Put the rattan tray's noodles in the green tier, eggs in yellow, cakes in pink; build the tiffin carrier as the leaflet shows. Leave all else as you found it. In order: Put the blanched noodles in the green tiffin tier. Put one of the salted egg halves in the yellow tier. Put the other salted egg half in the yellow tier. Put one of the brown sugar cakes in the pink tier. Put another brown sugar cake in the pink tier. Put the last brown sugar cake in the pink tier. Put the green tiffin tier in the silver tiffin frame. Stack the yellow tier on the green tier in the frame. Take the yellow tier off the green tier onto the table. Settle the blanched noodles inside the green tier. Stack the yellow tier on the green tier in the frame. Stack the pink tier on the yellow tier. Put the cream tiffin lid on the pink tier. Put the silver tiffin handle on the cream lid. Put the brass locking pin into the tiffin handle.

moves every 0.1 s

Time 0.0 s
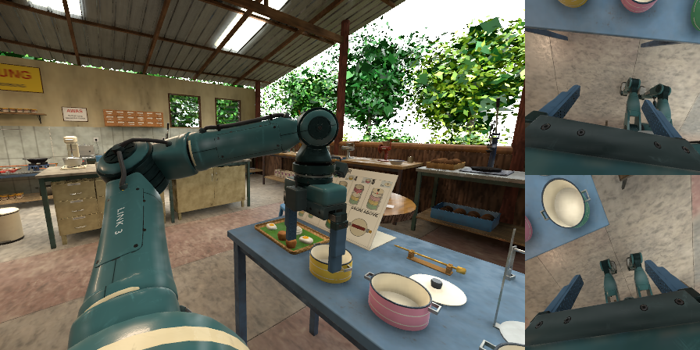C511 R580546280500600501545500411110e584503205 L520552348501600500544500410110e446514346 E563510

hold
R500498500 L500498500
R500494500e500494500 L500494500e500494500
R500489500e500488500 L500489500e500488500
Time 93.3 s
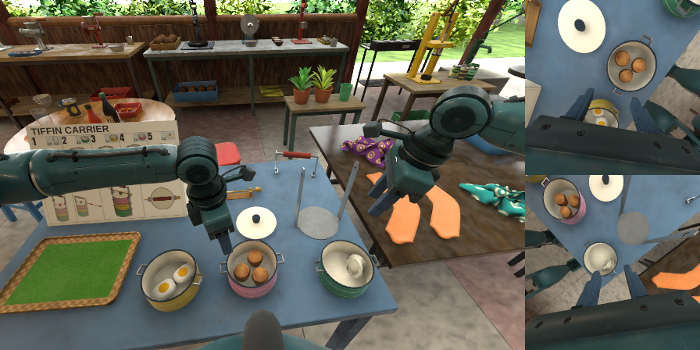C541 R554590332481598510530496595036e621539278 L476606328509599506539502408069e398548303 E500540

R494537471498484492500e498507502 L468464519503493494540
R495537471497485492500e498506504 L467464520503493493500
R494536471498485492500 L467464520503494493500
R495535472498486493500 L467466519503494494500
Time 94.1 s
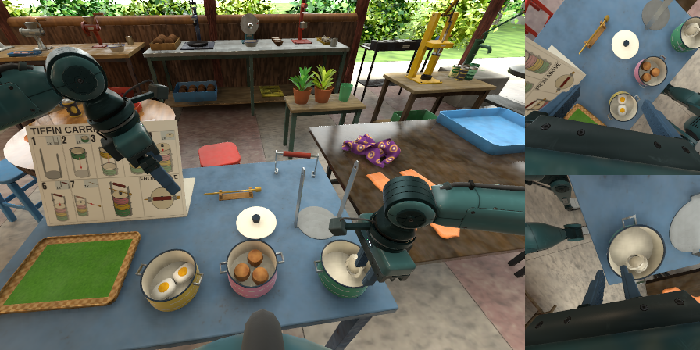C541 R550617311500600501491499600028e618547283 L447575345526595519556501417109e378538285 E500540

L471468517503494495500
L477475514502495496500
L484483510502497497500
L491491505501498498500
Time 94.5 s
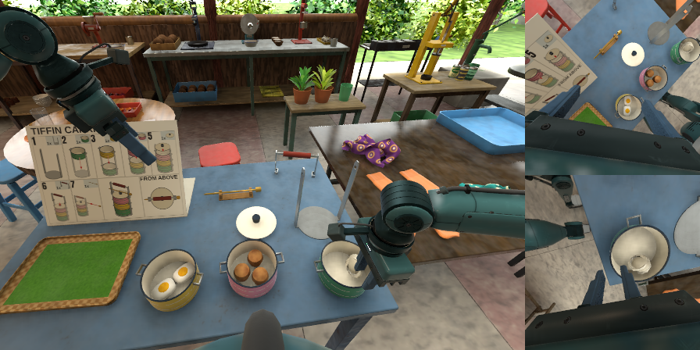C541 R550617310501600500489500599028e618547283 L437564352530592524562500421109e376536282 E500540

hold
hold
hold
hold
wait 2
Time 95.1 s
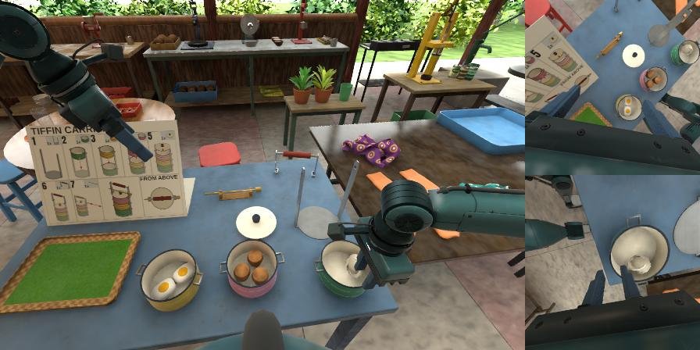C541 R550617310500600500489500599028e618547283 L436563352531592524563500422109e376536281 E500540

R499510499
R498520498500499500500
R499524498
R499524499
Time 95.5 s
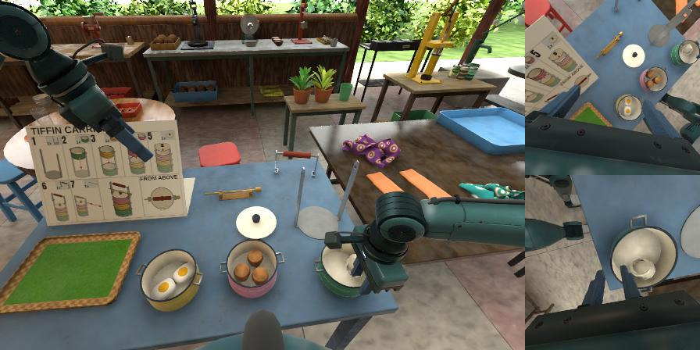C541 R549624310500600500489500599028e617550284 L436563352531592524563500422109e376536281 E500540

R500522499
R500519499e498505502
R500511500
L500500500
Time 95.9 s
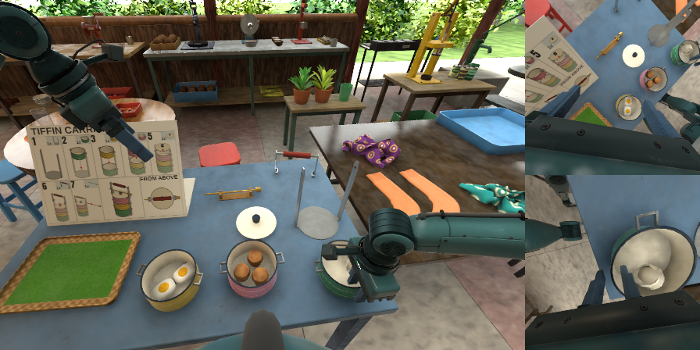C541 R549632310500600500489500599028e616553285 L436563352531592524563500422109e376536282 E500540

hold
R500500500500499500472
hold
hold
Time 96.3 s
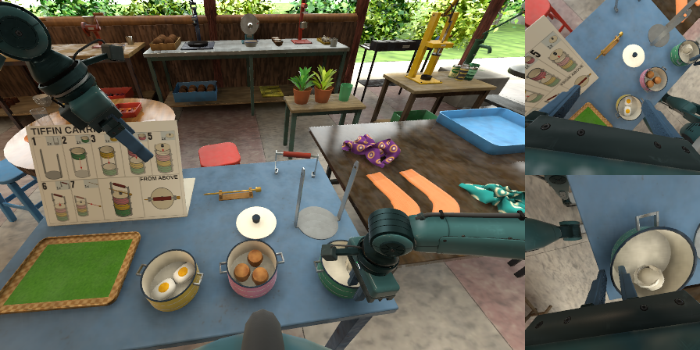C541 R549632310500600500488500599017e616553285 L436563352531592524563500422109e376536282 E500540

hold
hold
hold
hold
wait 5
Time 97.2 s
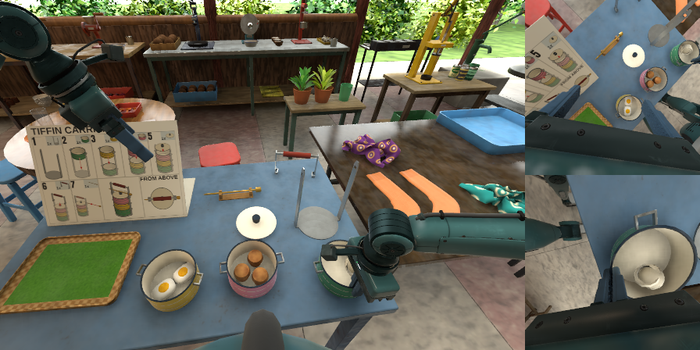C541 R549632310500600500488500599003e616553285 L436563352531592524563500422109e376536282 E500540

R500487500
R503474502500501500500
R511463511501502500500
R521458519501502500500
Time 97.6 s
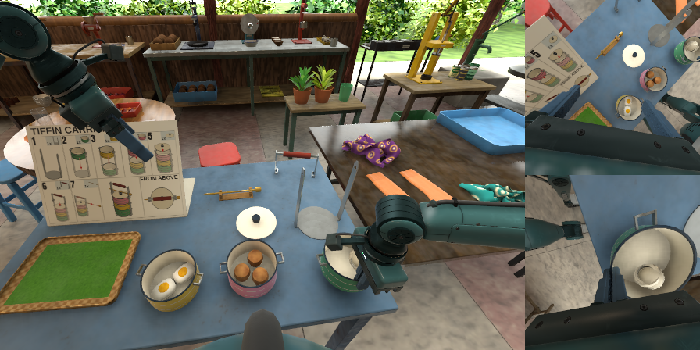C541 R551623311500600500489500599003e618549283 L436563352531592524563500422109e376536281 E500540

R526457525500502500500
R528458526500503500500
R529458526501503500500
R529459526501503500500e505484490
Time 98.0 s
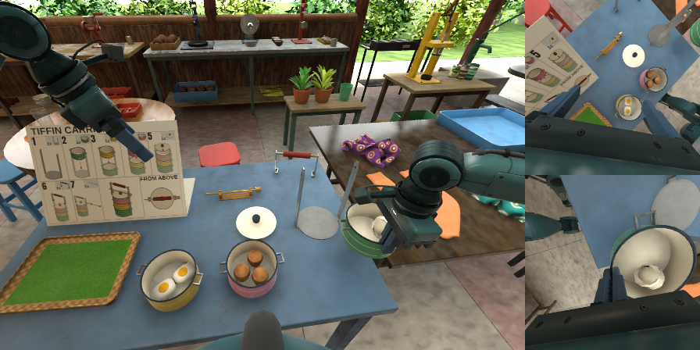C541 R563604322500600499493501600003e622542276 L436563352531592524563500422109e376536281 E500540

R529459526500503500500
R529459527500503499500
R529459526501503499500
R529459526501503500500
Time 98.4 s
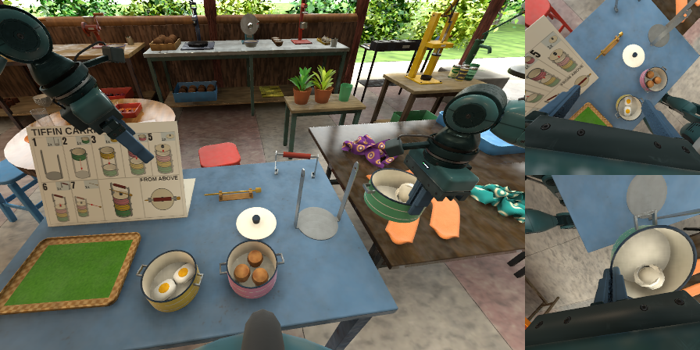C541 R575588333500600499497501600003e623537275 L436564352531592524563500422109e376537281 E500540

R529460525501503500500
R526462524500503499500
R521470519
R514478513501502499500e495489505
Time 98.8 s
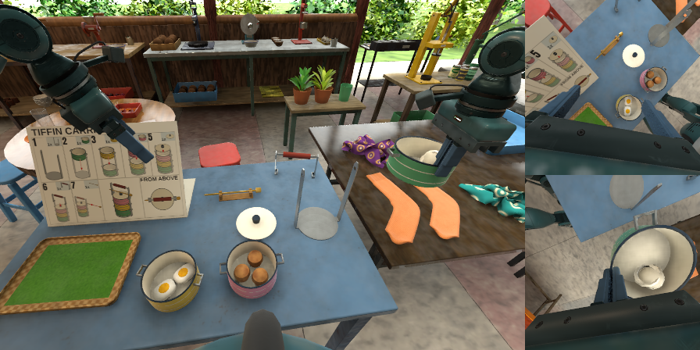C541 R586572343500600498501502600003e620533279 L436564352531592524563500422109e376537281 E500540

R508489506
R502495502501500500500
R500499501
hold
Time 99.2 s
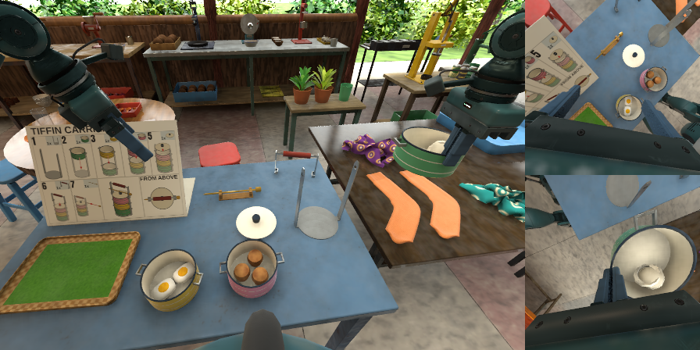C541 R588568345500600498502502600003e620530279 L436563352531592524563500422109e376536281 E500540

B500501501
B497505508
B493512522
B488520537
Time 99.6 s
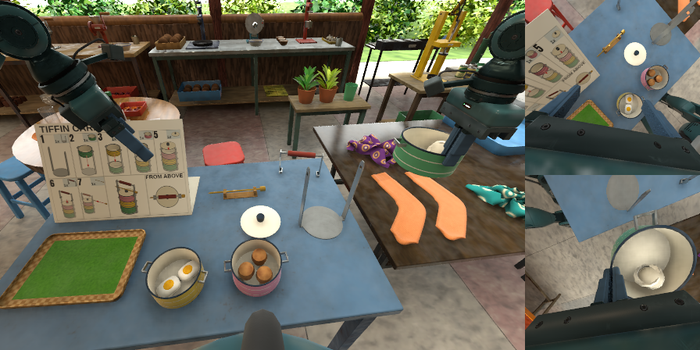C541 R588569345500600498502502600003e619530279 L436563352530592524563500422109e375536281 E500540

B484526547
B482529551
B483527549
B486522541
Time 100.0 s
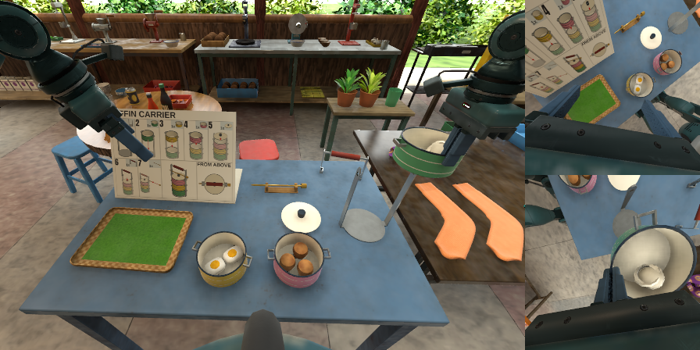C541 R589568345500600498502502600003e620530279 L436563352531592524563500422109e376536282 E500540

B490515528
R502500500501500500500 B496507513
hold
hold
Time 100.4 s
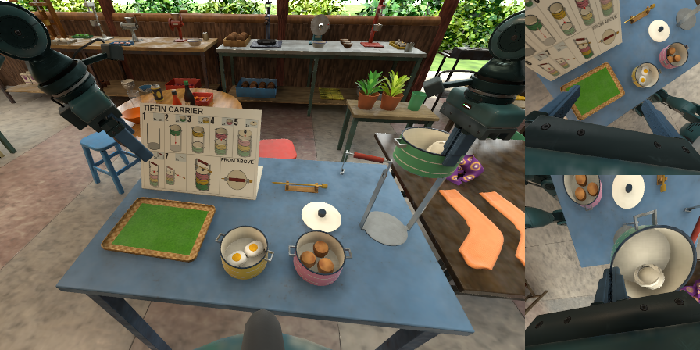C541 R589568345501600499502501600003e620530279 L437563352531592524563500422109e376536282 E500540

R501500501
hold
hold
hold
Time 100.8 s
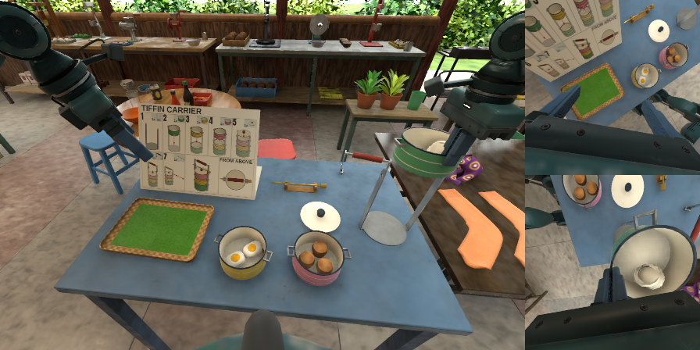C541 R589568345500600499502501600003e620530279 L436563352531592524563500422109e376536282 E500540

hold
R498505502501503500500
R497512505502505500500
R498519504
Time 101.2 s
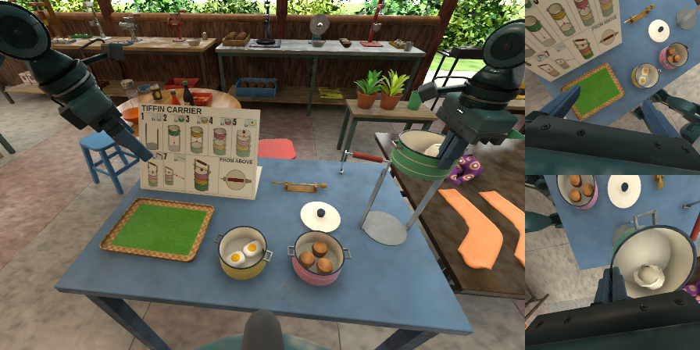C541 R588572346500600500506500600003e620531280 L436563352531592524563500422109e376536281 E500540

R499523501501502499500
R500524500
R500523500
R500520500
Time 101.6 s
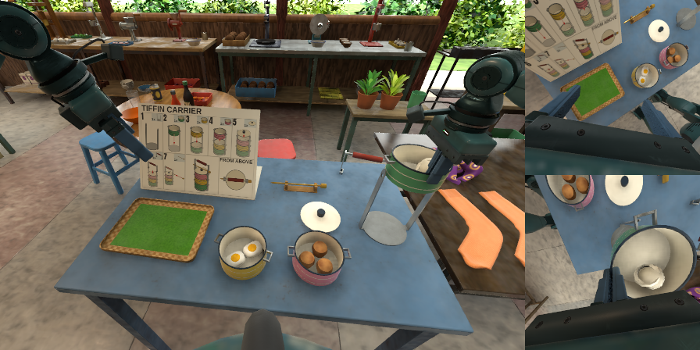C541 R588581346501600500508500600003e620535279 L436563352531592524563500422109e376536281 E500540

R500516500
R500509500
hold
hold
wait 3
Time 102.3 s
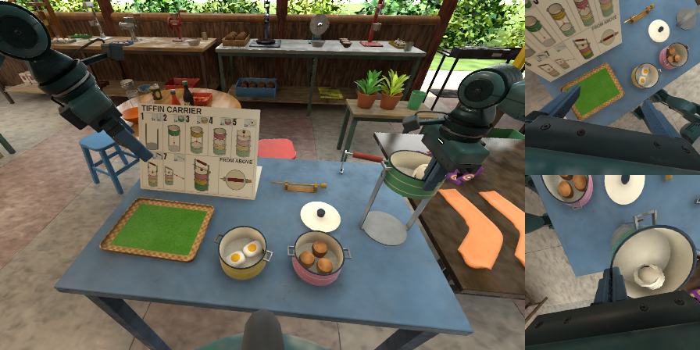C541 R588586346501600500508500600003e621537279 L436563352531592524563500422109e376536281 E500540

hold
R501500499500499500500
R501502499
R501505500
R500506500
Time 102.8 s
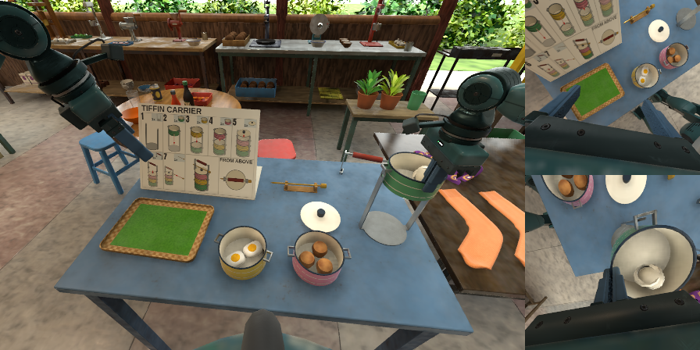C541 R588588346501600499507500600003e621537279 L436563352531592524563500422109e376536281 E500540

R500503500
hold
hold
R500499500
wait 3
R500510500
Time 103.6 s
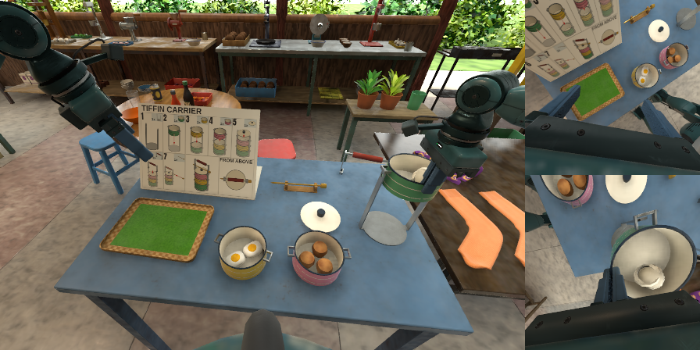C541 R588588346501600500507500600003e621537279 L436563352531592524563500422109e376536281 E500540

R500521500
R501530500e500505500
R500533500
R500534500
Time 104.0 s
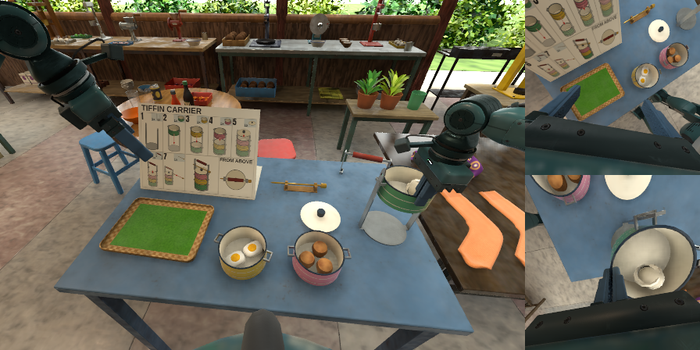C541 R588600346501600499507501600003e621540279 L436563352531592524563500422109e376536281 E500540

R500535499
R500535500
R500535500
R500535500
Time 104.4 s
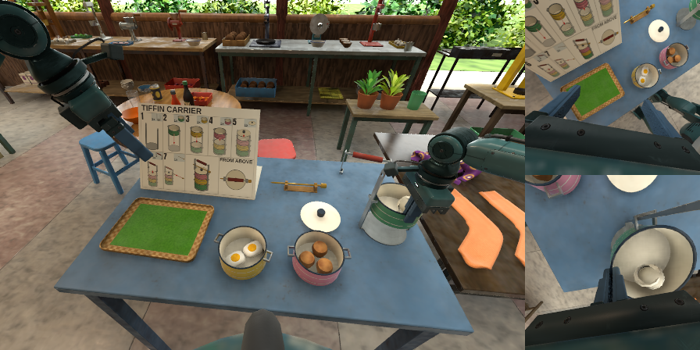C541 R588616346500600499507501600003e620545280 L436563352531592524563500422109e376536281 E500540

R500534499
R501527499
R500519500
R500513500
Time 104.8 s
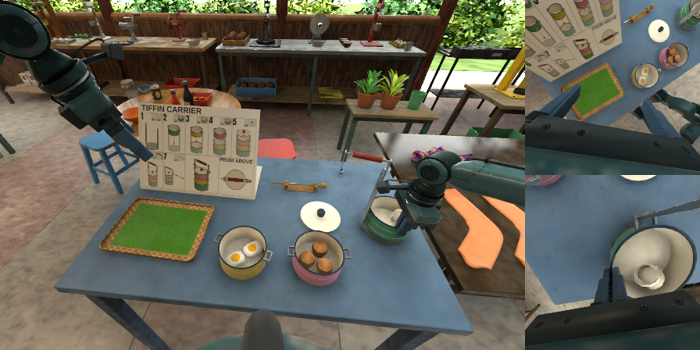C541 R588628346500600499507501600003e618550282 L436563352531592524563500422109e376536281 E500540

R500509500
hold
hold
R500500500499500499500
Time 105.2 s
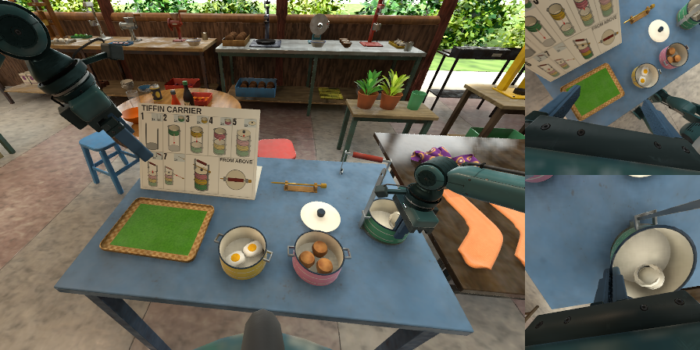C541 R588631346500600500507500600003e618551282 L436563352531592524563500422109e376536282 E500540

hold
hold
R500501500499500500522
hold
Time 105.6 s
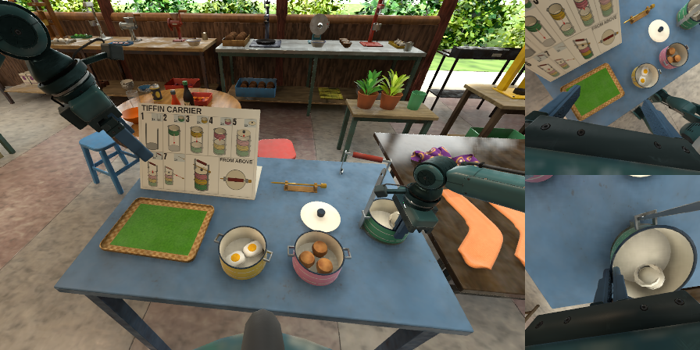C541 R588631346500600499507501600008e618551282 L436563352531592524563500422109e376536282 E500540

R500501500
Re500497500
R501498499
R500488500
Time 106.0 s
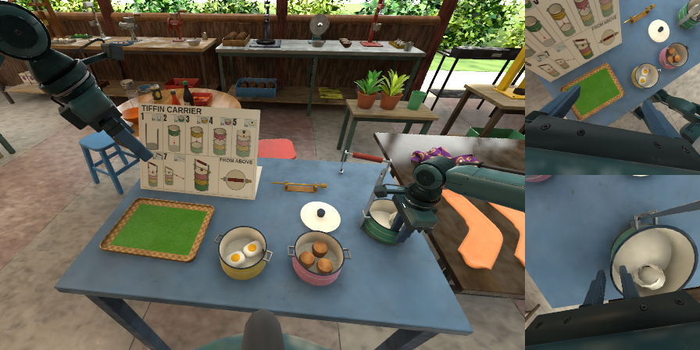C541 R588631346501600499507501600025e618550283 L436563352531592524563500422109e376536282 E500540

R499476500
R499461501500501500500
R499451501500502500500
R497447500500503500500e504481496
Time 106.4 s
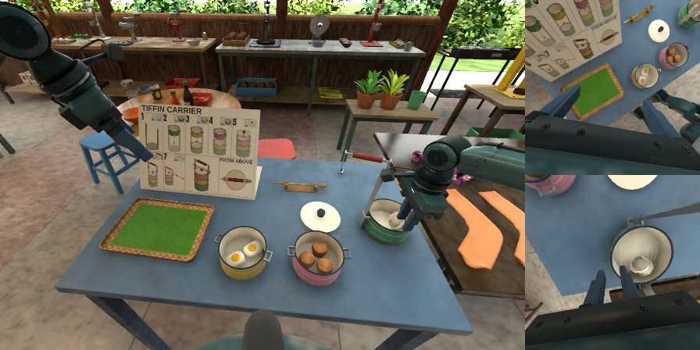C541 R588618346501600499508501600025e620546280 L436563352531592524563500422109e376536282 E500540

R492449498500504500503e503482497
R476462495500505500500e498486502
R461478492500505500500
R451495489499504500500
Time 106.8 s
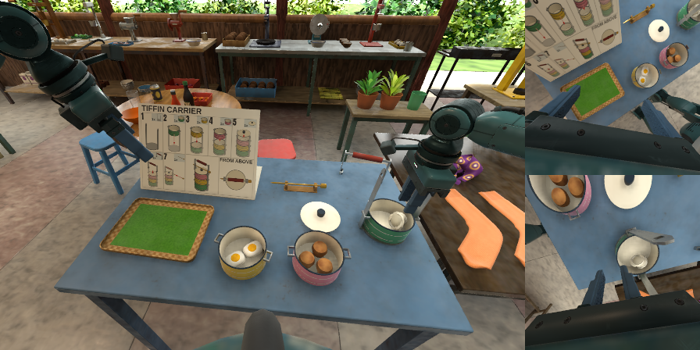C541 R581600345501600500514500599028e619540282 L436563352531592524563500422109e376536282 E500540

R448506488499504501500
R447511488500504501500
R447511489500504501500e481503523
R447511488500504500500e478501524
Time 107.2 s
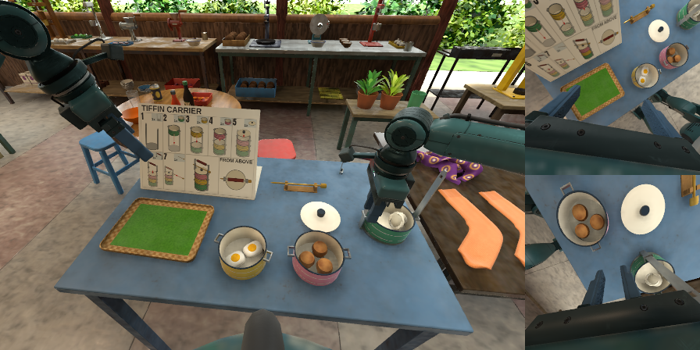C541 R556602339500600499521500598028e612541290 L436563352531592524563500422109e376536282 E500540

R447511488500504500500e476502525
R447511488500504501500e472505525
R447511487500504501500e469505525
R447511487500503500500
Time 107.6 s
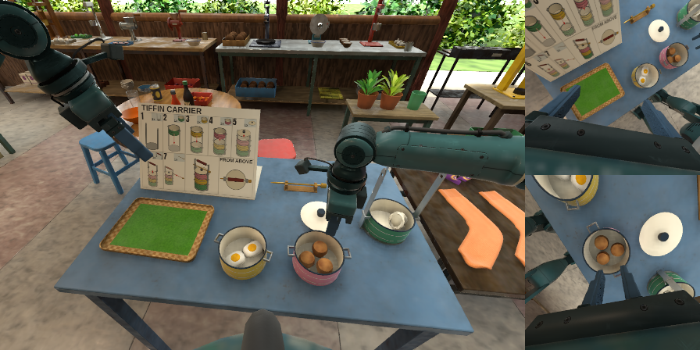C541 R533607333500600500527500596028e600542301 L436562352531592524563500422109e376536282 E500540

R448510488500503500500
R448510489500504501500
R448511488500504501500
R447511488500504500500
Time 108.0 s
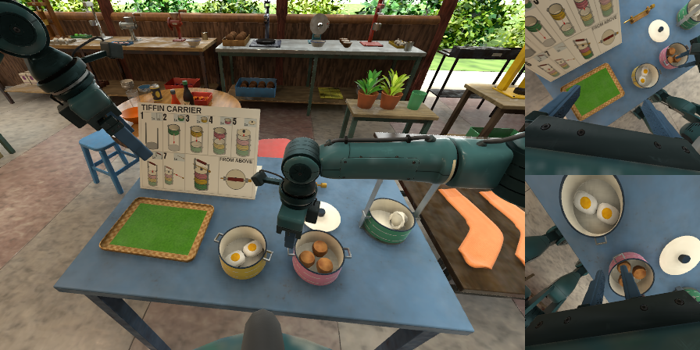C541 R510611328500600499532500595028e583546311 L436562352530592524563500422109e376536282 E500540

R447510488501504500500e454508513
R449510488501503501500e453505510
R453510489500503501500
R462508491500503501500
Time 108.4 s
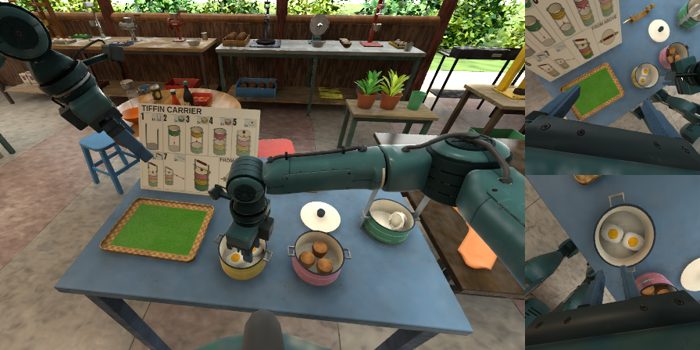C541 R489616323500600500537500593028e562550315 L436563352531592524563500422109e376536282 E500540

R473505494
R486503497500501500500
hold
hold
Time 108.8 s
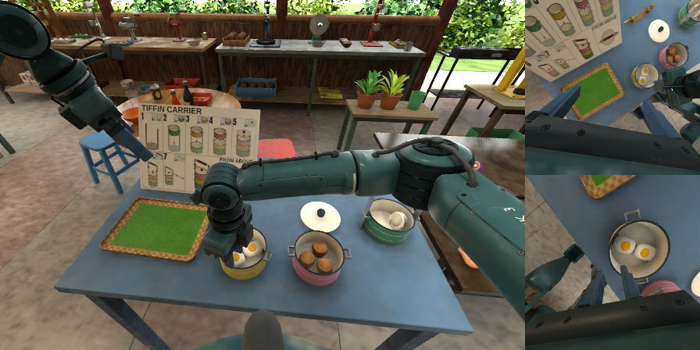C541 R481618321501600500539500592028e555551315 L436563352531592524563500422109e376536282 E500540

hold
hold
hold
hold
R496509500500499500500
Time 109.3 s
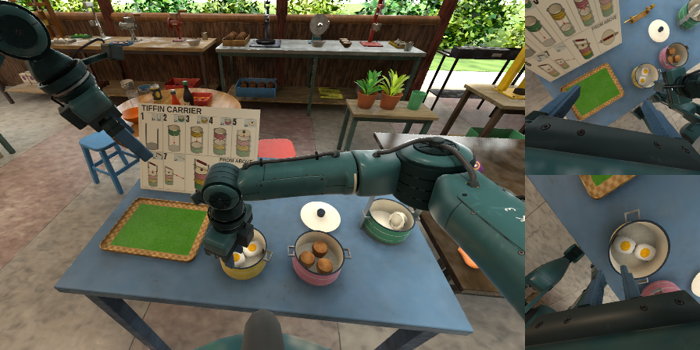C541 R481618321500600500539500592028e555551316 L436563352531592524563500422109e376536282 E500540

R493518501500498500500
R493523500500498500500
R496524500
R498522500
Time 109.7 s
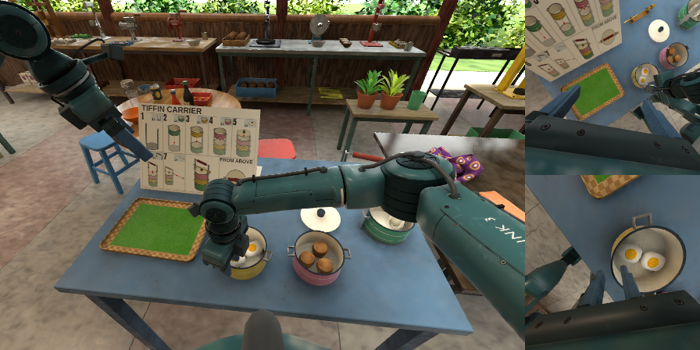C541 R478628321500600500537500593028e552557315 L436563352531592524563500422109e376536282 E500540

R500518500501499500500
R500511500
hold
hold
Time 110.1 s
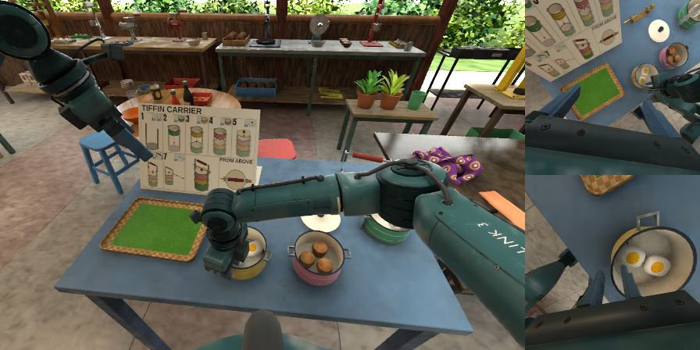C541 R478632321500600500536500593028e551559314 L436563352531592524563500422109e376536282 E500540

R501500500500500500471
hold
R500500500
hold
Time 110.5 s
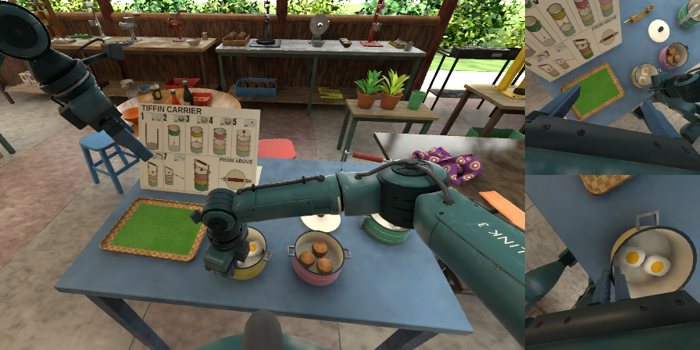C541 R478632321500600500536500593004e551559314 L436563352531592524563500422109e376536282 E500540

hold
hold
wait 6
R500488500
R503475501e507485503
